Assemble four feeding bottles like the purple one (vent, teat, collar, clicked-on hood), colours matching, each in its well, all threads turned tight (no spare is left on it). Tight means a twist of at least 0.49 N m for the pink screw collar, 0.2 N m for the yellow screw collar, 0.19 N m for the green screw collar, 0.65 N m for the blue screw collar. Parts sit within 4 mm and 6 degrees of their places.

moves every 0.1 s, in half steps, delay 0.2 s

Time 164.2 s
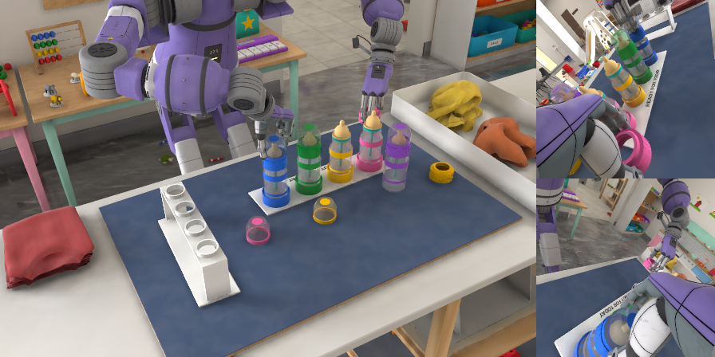C536 R496671513500600500561500580061t515507624i524584625m506584625r490542558e412616503 L562685574501600501528499596050t515488624i524424625m505423625r490457556e568609665

R500486500498502497500r500500504 L498444472498466501500
R498476501495502493500t500501500 L496446471500468503500
R498470501491502491500e478478501 L495446469501468502500
R500462503490504490500e478472501 L495446465500466500500
R501434504486506488500e470464502 L493446439500454500500
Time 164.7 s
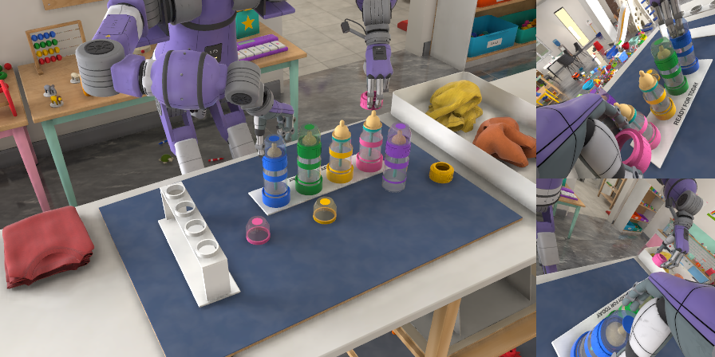C536 R496668513502600498561500579075t515502624i524591625m506591625r490540565e411614503 L562670567500600500498500600050t514488624i524424625m505423625r490457556e569609664

R505410514482508481500e466456504 L492450413500442500500e546496382
R523434543479510478500e481460504 L491486418500436500500e539494375
R542480573479510478500 L494522443500440500500
R553522590478510479500 L496526471500460500500
R551546584479508478500 L500512493
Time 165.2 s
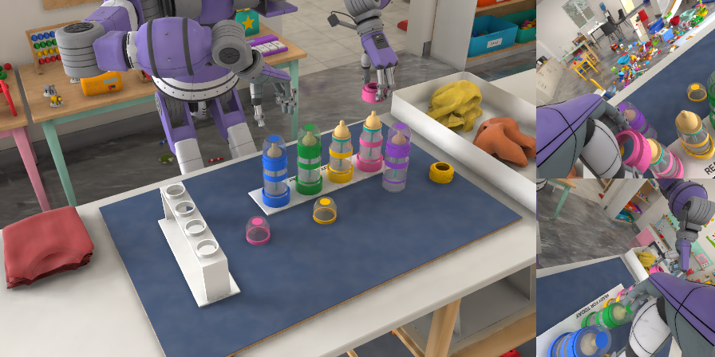C536 R499652517516597483567502574074t515502624i524591625m506591625r490540566e404604503 L560658550500600501454499589050t514488624i524424625m505423625r490457556e577608642

R535554561485506482500
R520552539488504486500
R515552528489504488500
R515556528489504488500
R521576537486506483500
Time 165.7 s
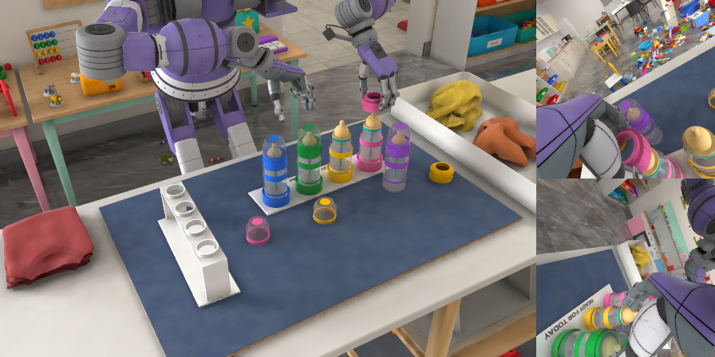C536 R510662535530589465572503569074t515502624i524591625m506591625r490540566e413607502 L559661546500600501439499579049t514488624i524424625m505423625r490457556e578609634

R527592545481508479500 L500500500
R530600550478510476500
R536598551477510477500e535636556
R556564549475512478500e560606561
R581530546472514481500e588580565
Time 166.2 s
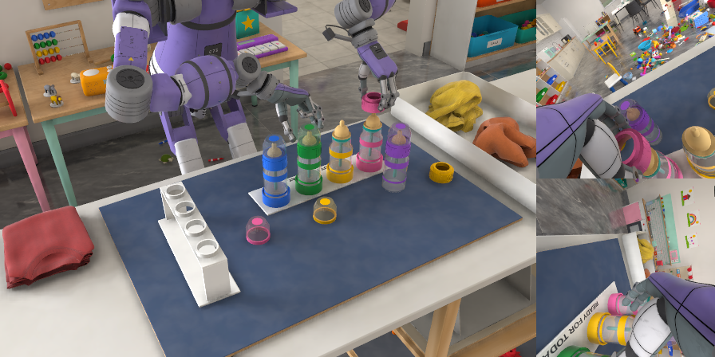C536 R517683545540577450577501564074t515502624i524591625m506591625r490540566e421635508 L559661546500600501439499579049t514488624i524424625m505423625r490457556e578609634

R595514545470516482500e601564573
R597510544473516482500e598550580
R594510544473514482500e589542589
R593510535470514482500e570548600
R577514488468508483500e524548579
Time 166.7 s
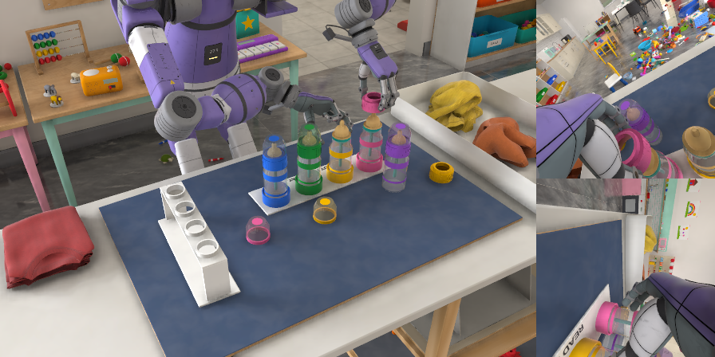C536 R538692556544554429585500553074t515502624i524591625m506591625r490540566e443657526 L559661546500600501439499579049t514488624i524424625m505423625r490457556e578609633

R555522442470502485500e489540544
R533520435480500489500e482528523
R517514459e485516513
R508508480e492508506
Re497502502
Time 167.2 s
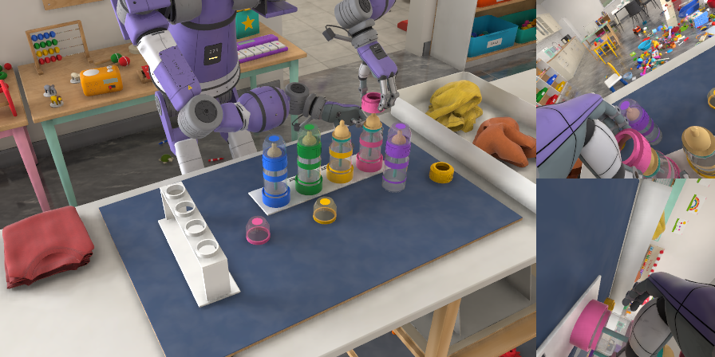C536 R557695552545529415589499546074t515502624i524591625m506591625r490540566e450668544 L559662546500600501439499579049t514488624i524424625m505423625r490457556e578609634

R499502496498500501500
hold
R500500497t500502500i500497500m500497500 L500504500
R505500494t500505500i500495500m500495500 L500522497t504460489i497521495m501521494
R509500489i500495500m500495500 L500542497497500500500
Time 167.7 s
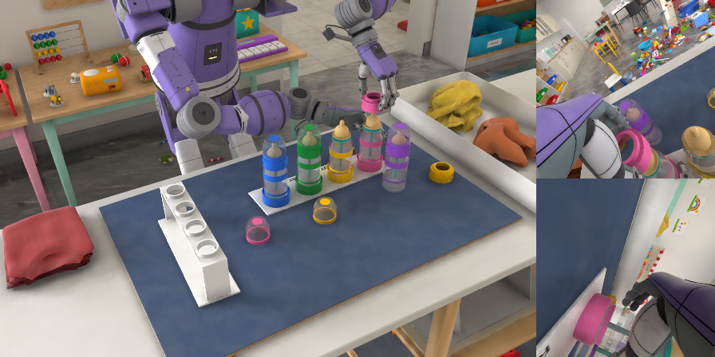C536 R558696549545528415588500547074t515502624i524591625m506591625r490540566e449668545 L559661546500600501439499579049t514488624i524424625m505423625r490457556e578608634

R506500491t500504500i500496500m500496500 L500550497
Rt500509500i500496500m500495500 L500548500
Rt501522498i499489499m500489498r500500497 L500540500
Rt502532494i499484498m500484497 L500532500t503461490m499520494
Rt500495500i500503500m500503500r500500501 L500530503
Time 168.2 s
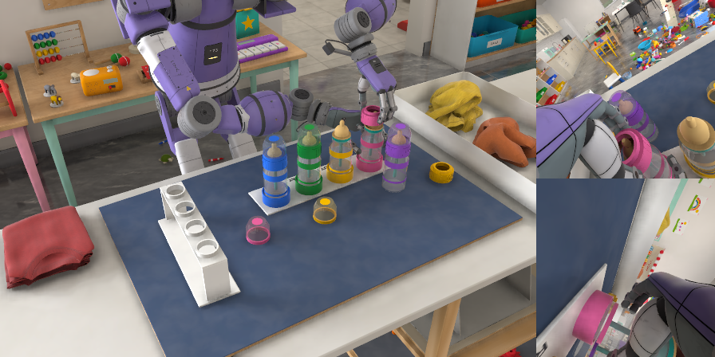C536 R559695547545528415588500547061t515509625i524585625m506585625r490540566e450668544 L559672546500600500439500579050t515488624i524424625m507423626r490457556e578612633

Rt500493500m500504501 L500534503t504459489m498520494
Rt500492500i500504501m500505501
Rt500496500i500502500m500502500
Rt500499500
Rt500501500i500499500m500499500
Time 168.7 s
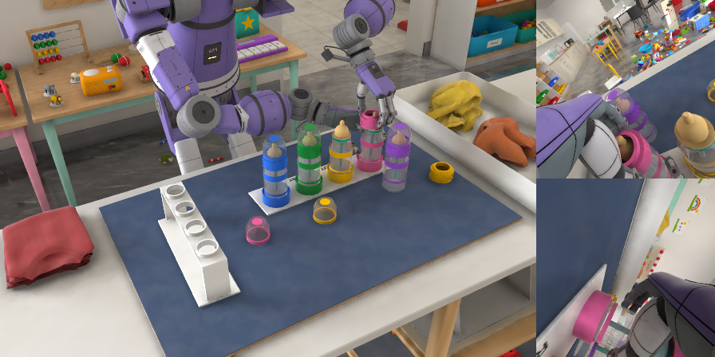C536 R558695548545528415588500547062t515509624i524585625m507585626r490540566e450668544 L559674545501600497439503579050t514491624i523426624m506426623r490457556e578613632

hold
Rt500501500 L502530506
R505502497
R507502495
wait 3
R502502496500500500500r500500501 L499516508
L499502513
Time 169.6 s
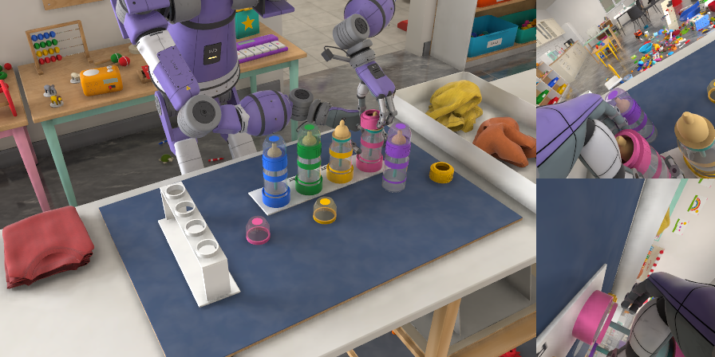C536 R559695547545528415588500547062t515508624i524585626m507585626r490540566e450668544 L559674545501600497439503580050t514491624i523426624m505426623r490457556e578613633

L501484509
L501466504
L500458500
L500464500
L500478500
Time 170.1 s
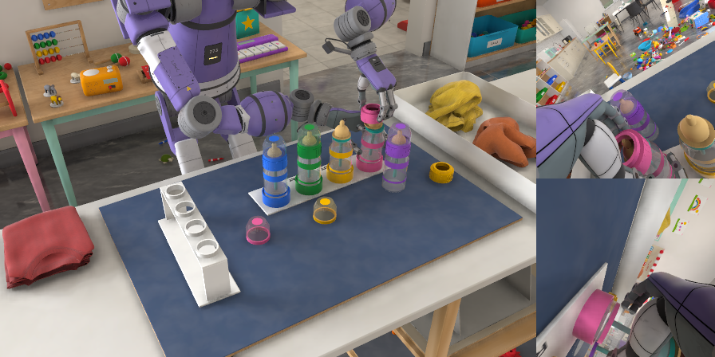C536 R559696547545528415588500547062t515508624i524585626m507585626r490540566e450668544 L559669546500600499439501579050t515490624i523425625m505425625r490457556e578612634

hold
hold
hold
R503500500 L503504490502500499500
L507510485
R503500500 L505520489
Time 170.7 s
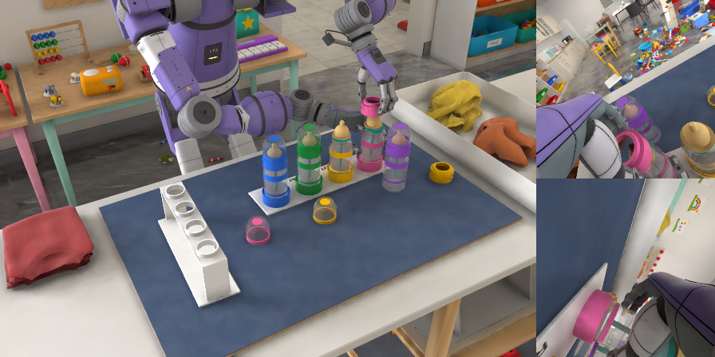C536 R559696547545528415588500547062t515508624i524585626m507585626r490540566e450668544 L559665547500600500439500579050t515490624i523425625m505425625r490457556e578610634

L502528496e501502494
L500534500
L500536500i499520495m500520493
L500534500
L501528502
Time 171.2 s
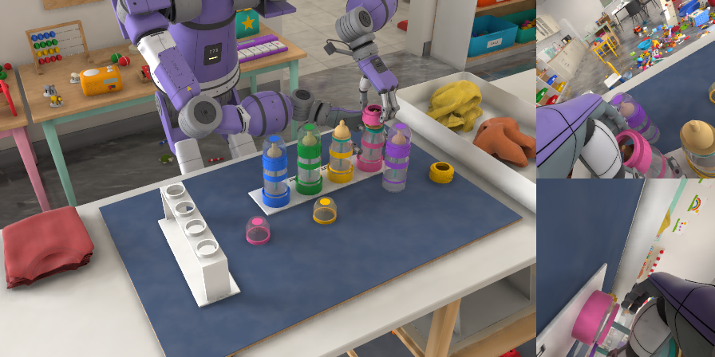C536 R560696547545528415588500547062t515508624i524585626m507585626r490540566e450668544 L560671544500600500439500579050t515490624i523425625m505425625r490457556e578612632

L500524503
L500526503
L500526503t504457489m500518495
Rt500501500
L500508503
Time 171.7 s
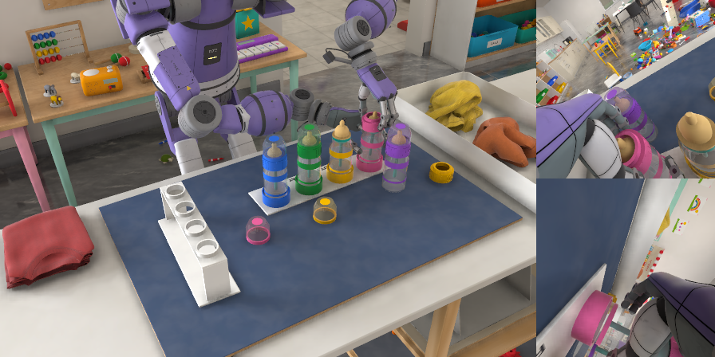C536 R559696547545528415588500547062t515508624i524585626m507585626r490540566e450668544 L560676544501600500439501579050t515490624i524426625m506425624r490457556e578614631

hold
Rt500501500i500498500m500497500 L501508502500506500500
Rt499500500i500492500m500491500 L501508502501542502500
Ri500489500m500489500 L500508503503578500500
Rt500505500i500501500m500499499 L500506503500588500500
